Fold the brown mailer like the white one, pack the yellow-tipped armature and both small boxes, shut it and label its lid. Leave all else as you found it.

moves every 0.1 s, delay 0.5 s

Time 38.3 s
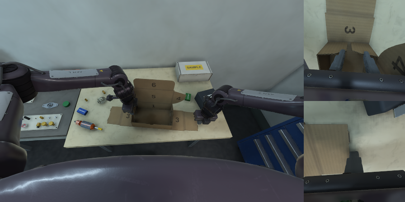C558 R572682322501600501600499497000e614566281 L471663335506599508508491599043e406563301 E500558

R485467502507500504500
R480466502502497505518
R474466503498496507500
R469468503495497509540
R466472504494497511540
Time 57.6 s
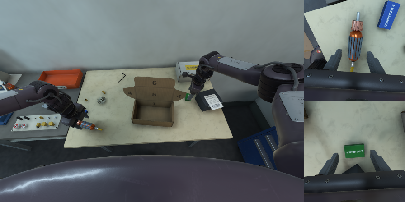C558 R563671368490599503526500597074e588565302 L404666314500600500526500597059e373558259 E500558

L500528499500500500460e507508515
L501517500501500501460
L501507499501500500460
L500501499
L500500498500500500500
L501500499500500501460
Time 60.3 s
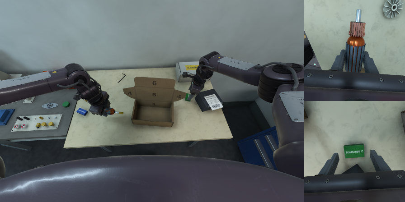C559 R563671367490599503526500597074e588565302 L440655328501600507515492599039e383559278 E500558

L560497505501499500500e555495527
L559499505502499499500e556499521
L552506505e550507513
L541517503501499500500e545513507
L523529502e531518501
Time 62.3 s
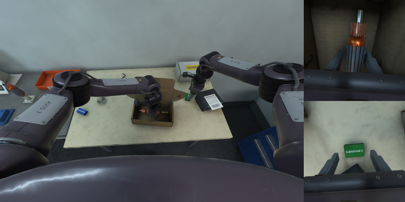C559 R563671368490599503526500597074e588565302 L501679338501599512508488599051e439576306 E500558

hold
hold
L497499498
hold
hold
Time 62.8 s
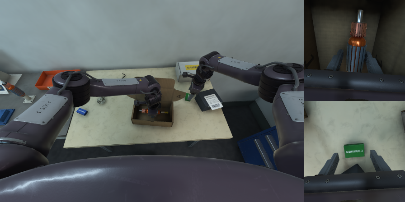C559 R563671368490599503526500597074e588565302 L501679338501599512508488599051e438576306 E500558

hold
R500507498 L499480499
R500515498500499499500 L499461499
R499519498 L499454500
R499517498500500500497 L496456498500501500505
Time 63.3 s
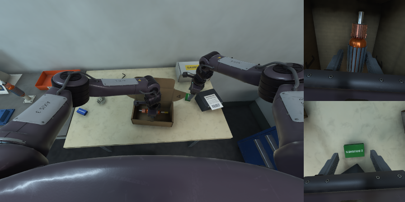C559 R563671368490599503526500597074e588565302 L501679337501599512508488599051e438576306 E500558

R499511498 L481464497500506500500
R500505498 L465474495500511501512e465481497
R499501498 L451486494500515502500e457483492
R498500498 L442495493500518502508
R499499498500500500497 L439499493500519502500
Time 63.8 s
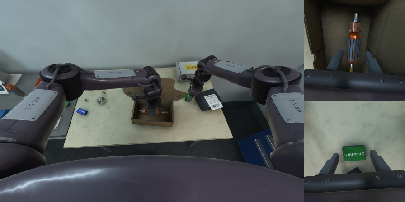C559 R563678367490599502525500597074e585568303 L501664337501599512508488599051e434571307 E500558

L440499493500519502506
R500499498500500500497 L441499494500521502500
L440499495500522502500e459486470
R500499498500500500497 L441500498501525503500
L443500501501528503500
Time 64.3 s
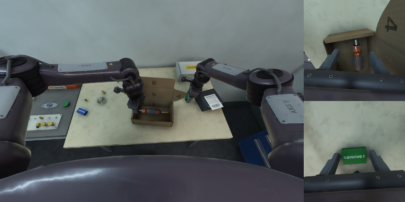C559 R563681368490599503525500597068e583571303 L477654335502599512533488593071e414561304 E500558

R500499498500500500497 L445501503500530503500
L448501504500530503503
R501499499500500500497 L449501504501530503500
L449502504501531503500
R500499498500500500497 L449502504501531504500
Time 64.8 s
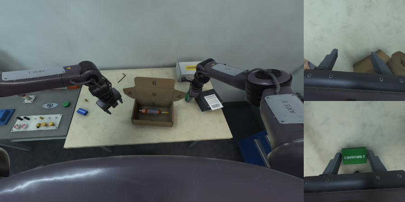C558 R563681368490599502525500597062e582571303 L445655333503599512570489571077e390555288 E500558

L450501505501530504500
R500499498501500500497 L450501505501530503500e495494494
L451503504501530503500
R501499498500500500500 L457511504501526503500
L467523502500521503500
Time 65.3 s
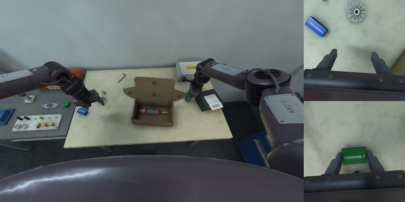C558 R563681368490599502525500597055e582571303 L416656336504599511598494521080e379552273 E500558

L482532501500512502500
R501499499500500500497 L495534500
L501522499
R501499498 L501506499501500500500
hold
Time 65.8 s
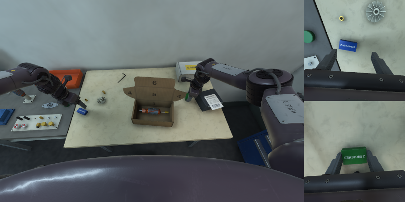C558 R563681368490599503525500597054e583571303 L390660339505599510595499469080e376550268 E500558

L501498498
hold
hold
L502499499
L503498499
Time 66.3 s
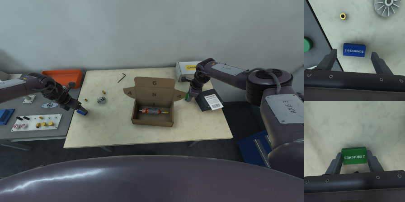C559 R563681368490599502525500597054e583571303 L387671339504599510593500463080e379555273 E500558

hold
hold
L501499499
hold
R501492498
R501476498
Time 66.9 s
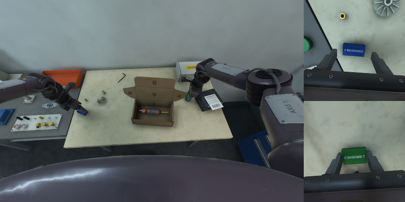C558 R563681368490599502525500597054e583571303 L388671339504599510593500463080e379555273 E500558

R501461498
R502456497500502500500
R506458493500507500500
R514465485500517500500
R519474477500526500500
R519485471500530501500
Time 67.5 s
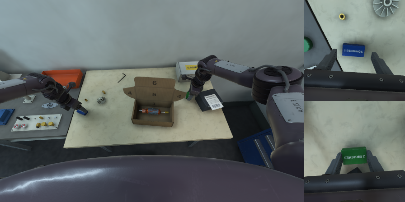C559 R563674368490599503525500597054e586568302 L388671339504599510593500463080e379555272 E500558

R512492467500530501500
R500495460499531500500e523499477
R487497455499530500500
R475498451500528500500
R467500450500527500500
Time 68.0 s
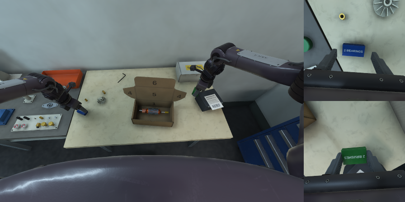C558 R569655360492599506552499585054e602558295 L388671339504599510593500463080e379555273 E500558

R461500453500526500500
R454500462500524500500
R446501477499520501500e472511529
R441501491499517501500e458505540
R439501499500515500500e448497544
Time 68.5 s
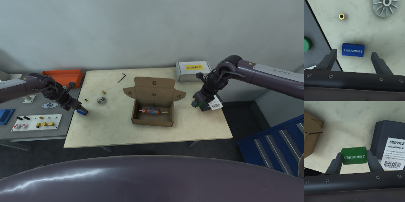C558 R563654337496599510590499544054e615558282 L388671339504599510593500463080e379555273 E500558

R441504502500513500500e443494540
R448511502500511500500e446503529
R460521501500508500500e457514517
R481535499500504501500e474520506
R496542499e487523499
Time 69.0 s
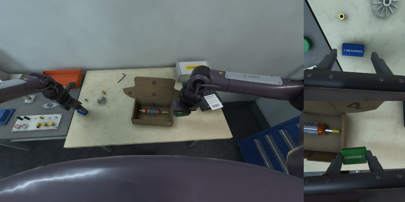C558 R535654324499599510600500507054e605563292 L388671339504599510593500463080e379555273 E500558

R502538500e494524495
R502529499e495520495
R501521499
R501514499501500500512
R501506499
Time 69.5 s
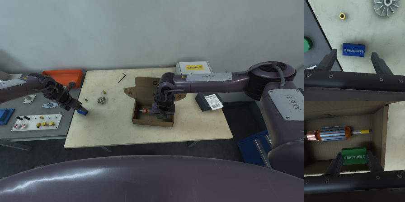C558 R515667325501599510600499492054e581566305 L388672339504599510593500463080e380555273 E500558

R501502499
R501500499
hold
hold
hold
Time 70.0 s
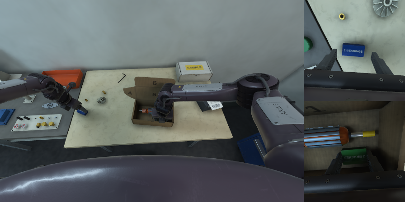C558 R514680325501599511600500492054e578576303 L388672339504599510593500463080e379555273 E500558

R501499499
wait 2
R501481499 L500507500
R501463499 L499515500500501501500
R501456500 L499518499
R502457499499500500497 L500516499500500500497
R510459500500497501497e516477500 L501511498
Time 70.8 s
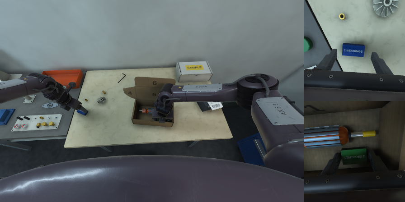C558 R515680325501599511600500492066e578576303 L388672339504599510593500463080e379555273 E500558

R521463500500493503500e526469495 L501504499
R537471500500488505500e543470483 L501500499
R548479501500484506500e553478471 L502499499500500500497
R553483500499482507497
R553483501499482508500 L500499499501500500497
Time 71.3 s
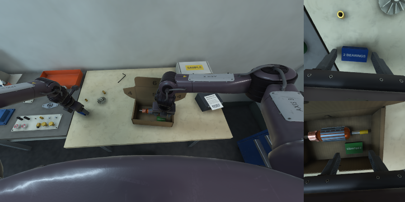C558 R515661325500599510600501493066e582568304 L387680339504599509593500462080e382559276 E500558

R552483501500482507497 L499499499
R552483501501481507500 L500499499500500500497
R553483500500481507497
R550484500500483506500 L500499499500500501497
R531490500500489504497 L500499499
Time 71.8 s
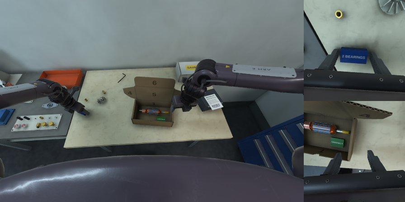C558 R537647326487599509597511519060e606554292 L388681339504599509593500462071e382560277 E500558

R510496500 L500499499500500500497
R500499499500500500497
L499500499500500500497
R499500498500500499497
L501499499500500500497
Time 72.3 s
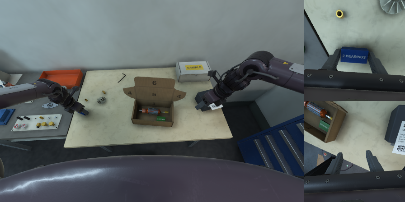C558 R565638327473596503584522549051e624550268 L387681340504599510593500462065e381560277 E500558

R501500499500500500497 L501496499
L501482499
L500465499
L502457499
L506457498500499500500
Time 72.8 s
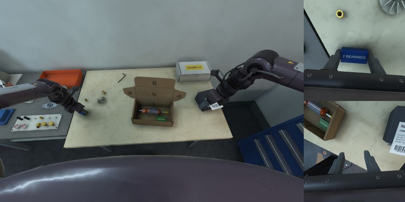C558 R565638327473596502583522551045e625550266 L387681339504599510593500462060e382560277 E500558

L522464496500498500500
L540473494500496500500e499489499
L553484493500494500500e503493508
L559493491499493500500e508498516
L561496491499493500500e512501521
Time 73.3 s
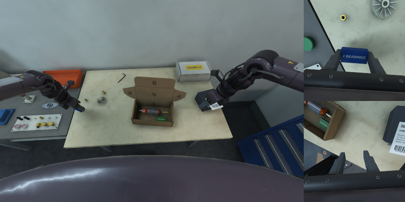C558 R565638327472596502583523550042e625550266 L387668339504599510593500462059e378554272 E500558

L561496491500493500500e514501525
L561496490500493500500e518502528
L561496491500493499500e522503530
L560497492500494499500e526503532
L560498491500495500500
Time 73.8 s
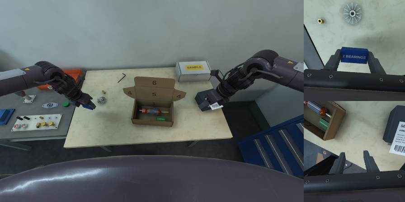C558 R565638327472596502583523550042e625550267 L412656336503599510596500472059e378550272 E500558

L561499492500495500500
L561499492500496500500
L560500493500497500500
L559502493500497499500
L553510493e547512521
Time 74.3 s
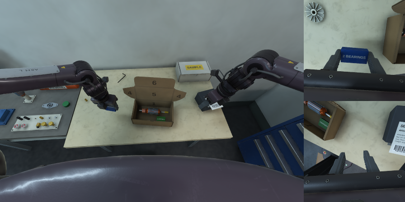C558 R565638327472596502583523550042e625550266 L442654332502599510598500483059e388551286 E500558

L543519494500498500500e544514516
L524531497e530519508
L507541498e516524501
L498539499e509522498
L497532499501500499500e507517498
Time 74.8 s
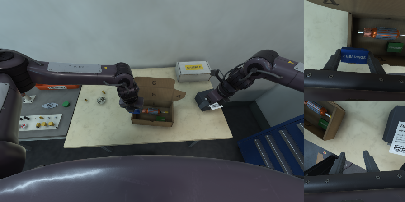C558 R565638327472596502583523550042e624550266 L479655328501599510600500490059e410556303 E500558

L499523499e506513498
L499515499501500500512
L499508499
L499503499
hold
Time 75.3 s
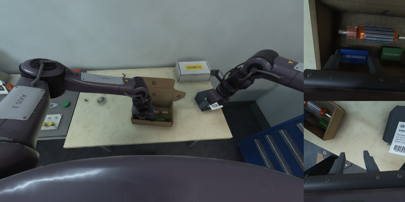C558 R565638327472596502583523550042e624550266 L488674327501600510600500492059e425566307 E500558

R498499499
hold
hold
hold
hold
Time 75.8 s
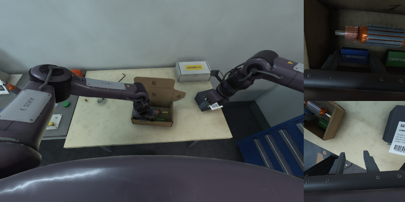C558 R565638327472596502583523550042e624550266 L488680327501599511600500492071e426570306 E500558

hold
hold
L498500499
L497500499
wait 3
R486490512506490499500 L499479499
R472480524512479499500 L499459499
